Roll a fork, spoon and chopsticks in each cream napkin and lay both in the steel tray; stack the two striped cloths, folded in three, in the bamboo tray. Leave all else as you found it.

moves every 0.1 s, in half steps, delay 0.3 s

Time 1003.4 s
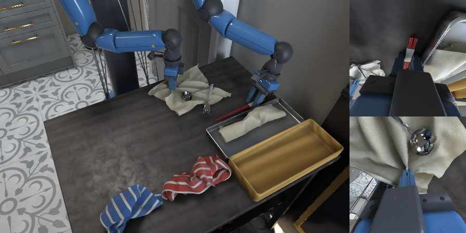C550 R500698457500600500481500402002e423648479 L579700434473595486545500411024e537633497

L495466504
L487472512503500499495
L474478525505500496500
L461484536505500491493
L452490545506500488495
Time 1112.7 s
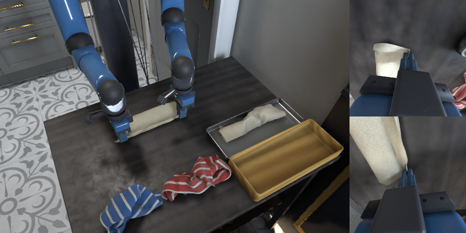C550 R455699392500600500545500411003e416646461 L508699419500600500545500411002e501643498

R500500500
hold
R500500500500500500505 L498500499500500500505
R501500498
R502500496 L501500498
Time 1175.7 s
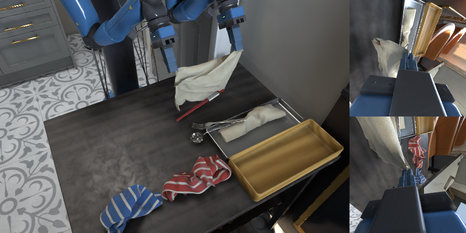C550 R501641415529577444535437431002e427646475 L557641444528577443535437431003e505650525

R501480458495500497500 L503480459496500498500
R506486458 L505486455498500499500
R509490457 L507490456
R508490459 L507490461
R506492467 L506490467
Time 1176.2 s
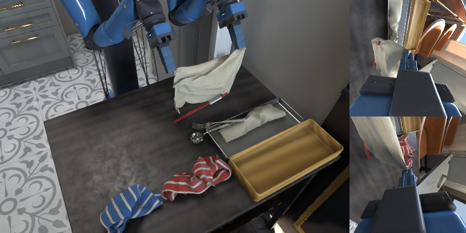C550 R500634405532572438533430436002e429645471 L556633433531572438533431436003e508649518

R503494477 L505494478
R502496488 L502496488
hold
hold
hold
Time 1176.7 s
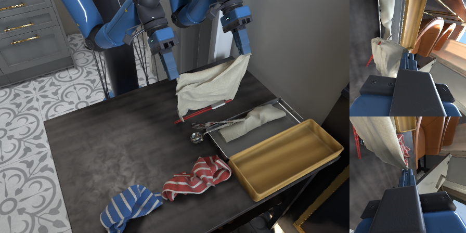C550 R502632396532572438533430436002e433643465 L558632424531572438533431436003e512646510

hold
hold
hold
hold
hold
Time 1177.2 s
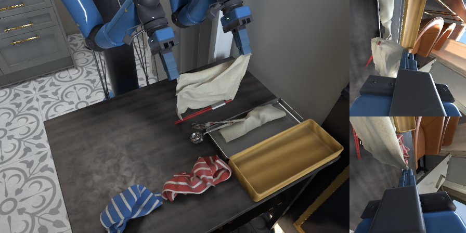C550 R502632395532572438533430436002e433642465 L558631424531572438533431436003e512646509

hold
hold
hold
hold
R493500514500502500500 L494500511
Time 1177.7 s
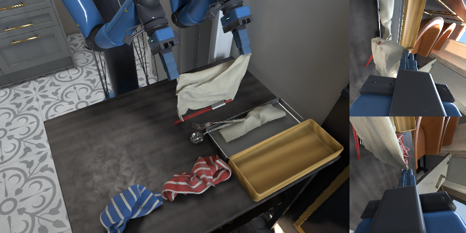C550 R502632395532572438533430436002e433642465 L558631424531572438533431436003e512646509

R487500529501502498500 L491502522499502497500
R483500536500502496500 L488502528500502496500
R483502536499504497500 L488502528500502496500
R484502535499504497500 L489502526499502497500
R485502533499502497500 L489502526499502497500
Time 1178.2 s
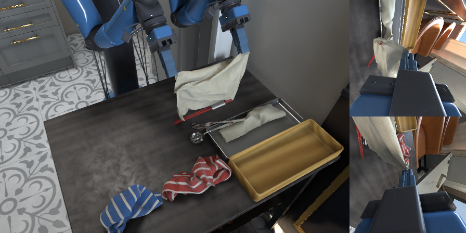C550 R500632399532572438531430436002e432643467 L557632427532572438531430436003e511647511

R485502533499502497500 L489502526499504497500
R484502535499502497500 L490502524499504497500
R485502533501502498500 L490502524500502496500
R488502528501502498500 L490502520
R493502519501502498500 L494502512
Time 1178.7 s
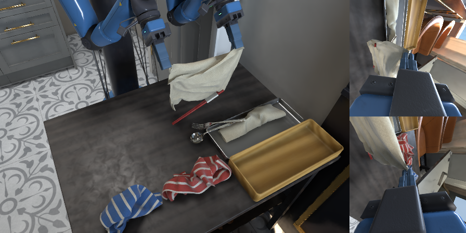C550 R496632409532570436528429436002e426646473 L554632434532570436527429435003e507649518

R495502509 L496500507
L498500504500502500500
hold
hold
hold
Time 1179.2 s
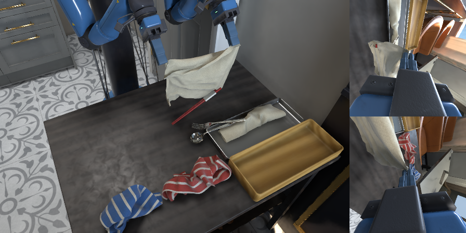C550 R493633414532570436526429435002e423648476 L552633438533570436526428435003e504650523

hold
hold
R497518510504500502500 L497520510504500502500
R492538520508502502500 L493538519510500503500
R490546524510502503500 L491544522512500504500
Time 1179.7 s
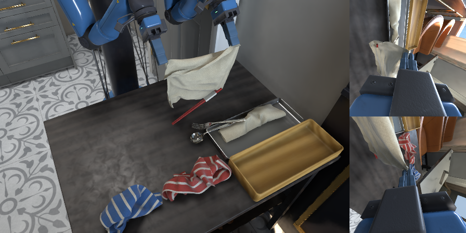C550 R493633414532570436526429435002e423648476 L552633438532570436525428435003e504650523

R490544524512502504500 L490544524512500504500
R490544524512500506500 L490544524511502506500
R490546524512500506500 L490546524512502506500
R488546523512500506500 L489546526514500507500
R487546525514500507500 L486546527514498507500
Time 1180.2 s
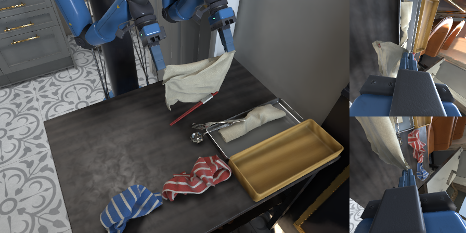C550 R491643420529576442527435429002e418649479 L550643443530576442527435429003e501651528

R485546528516500508500 L485544528514498507500
R485546528516498508500 L484546530516500508500
R485544528516498508500 L484546530518500509500
R485546528518500509500 L484546530518500509500
R485546528516500508500 L484546530516498508500
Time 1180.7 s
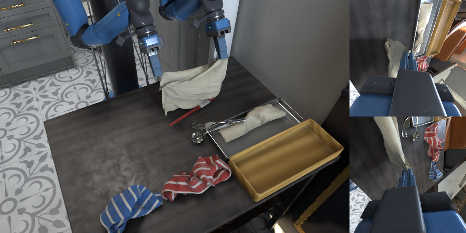C550 R488656427524585453531447421002e413650481 L546656451525585453532447421003e498651534

R485544528516498508500 L483544532516498508500
R484544530516498508500 L483544534516500508500
R484544530514500507500 L483544534514500507500
R486544531514500507500 L483544532514498507500
R485544533514498507500 L483544532514498507500
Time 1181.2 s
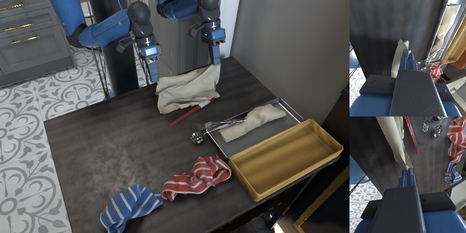C550 R484668434518592465535461415002e409651483 L542668458518592466536461415003e495651539

R483544532514498507500 L483542534514498507500
R483542532514498507500 L482542536514498507500
R483542532516498508500 L483542534513500509500
R483544532516498508500 L483544536513500509500
R483542534514498507500 L482544538516498508500
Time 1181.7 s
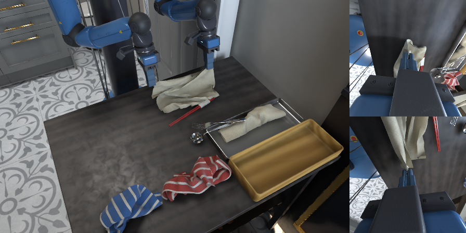C550 R480680442511597478538476411002e404651485 L537680467512597479539476411003e492651544

R482542536514498507500 L480542539516498508500
R482540536516498508500 L480540539514498507500
R483536534514498507500 L481536537512498506500
R485528528509500505500 L484528530509498505500
R488520523505500503500 L487520525505500503500
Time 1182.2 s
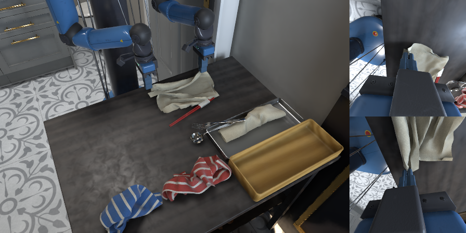C550 R475692452504600492541491409002e401651486 L532692477504600493541492409003e489650548

R493512514 L492510516
R496504507 L496504507
L499502502
hold
R500500500
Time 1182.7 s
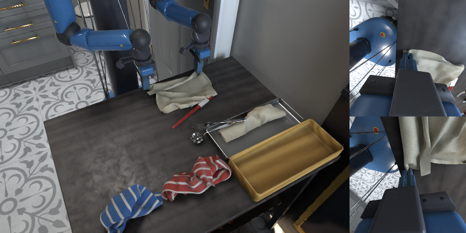C550 R471699459500600500542500409002e398651487 L528699485500600500542500409003e486649553

hold
R500496500500500500507
R501482498
R501468494500500500513
R503464490
R510468485500498500512
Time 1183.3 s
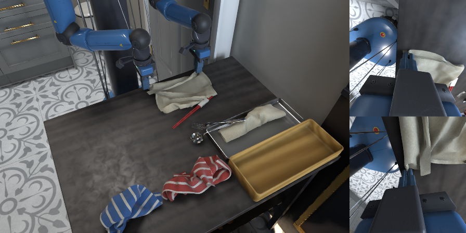C550 R471698459500600500542500409002e397651488 L528699485500600500542500409003e486649553

R525476477500494500500
R539484468500492500500
R547492461500490500500
R551496459500488500503
R553496458500488500500
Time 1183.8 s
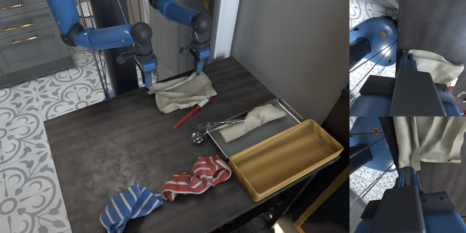C550 R475690454500600500545500411016e402651486 L528699485500600500542499409003e486649553

R553496458500490500500
R553496458498490499500
R552496457498488499503
R552496457500488500500
R553496458500490500500
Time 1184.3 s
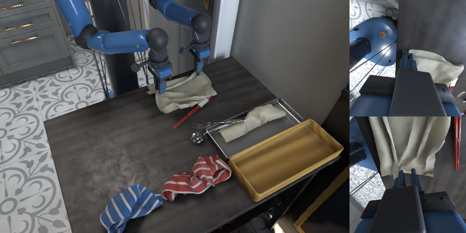C550 R489689443500600500554500416019e418649478 L528699485500600500542500409003e486649553

R552498460498490499500
R549500462498488499500
R542504467501490498500
R536508474501492498503
R532512478498492499500
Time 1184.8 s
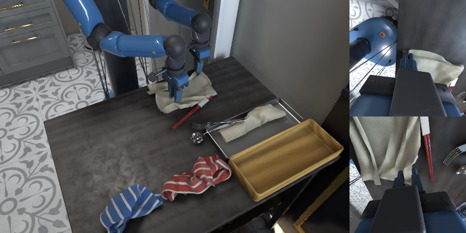C550 R504689431500600500563500422022e433644469 L528699485500600500542500409003e486649553

R531514480498492499500
R527514482500492500500
R523512485500492500503
R516508490
R507504495
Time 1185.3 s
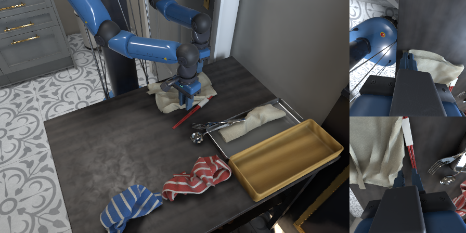C550 R513692425500600500569500428025e442638464 L528699485500600500542500409003e486649553

R504502497
hold
hold
R500498500500498500500
hold
hold
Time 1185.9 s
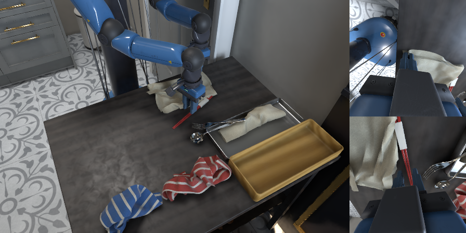C550 R516694423500600500571500429025e446635461 L528699485500600500542500409003e486649553

hold
R500510500
R500518500
R501522498
R501520498500498500500
